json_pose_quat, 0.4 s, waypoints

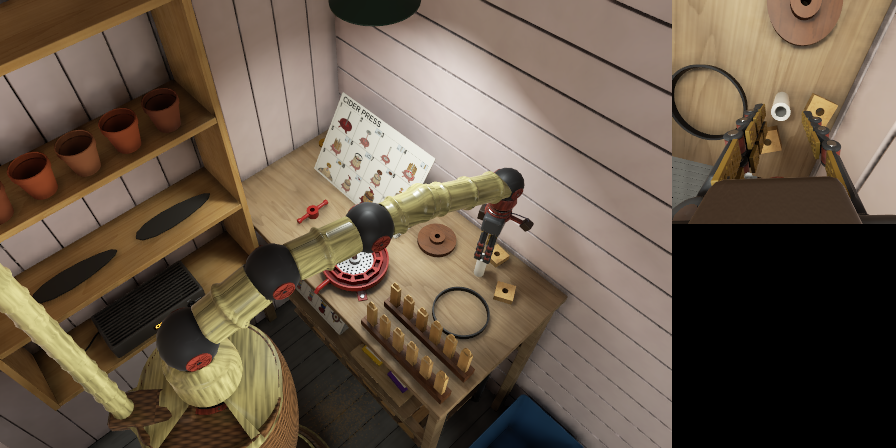R 375 -767 124, 0 1 -100, 81 -59 -1, 49. Base. Camera -497 -314 1442, 61 -2 -79, -9 -99 -5
{"arm": {"position": [0.375, -0.767, 0.124], "rotation": [0.006, -0.890, -0.455, -0.002], "gripper": 0.049}, "base": [0.000, 0.000, 0.000]}

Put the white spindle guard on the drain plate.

{"arm": {"position": [0.372, -0.763, 0.106], "rotation": [0.005, -0.890, -0.455, 0.000]}}
